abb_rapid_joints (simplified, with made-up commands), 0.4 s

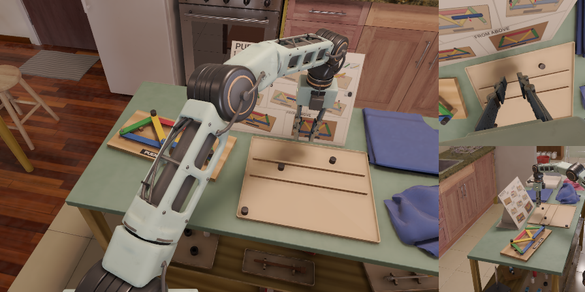R joints 27 54 -25 53 21 76 -37, 543 -402 102, 0 0 -100, -18 -98 0, 31. Torso joints 270. Base. Camera -128 -148 748, 69 0 -72, 0 -100 0
MoveAbsJ [27.1,53.7,-25.0,53.3,20.6,76.5,-37.4], v10, fine, tool0;
g_MoveTo 30.7;
Set_torso [269.5];
Set_base [0.0,0.0,0.0];

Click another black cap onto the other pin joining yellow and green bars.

MoveAbsJ [38.1,64.2,-23.5,35.0,21.2,82.9,-41.3], v300, fine, tool0;
Set_base [-0.1,-0.1,0.0];
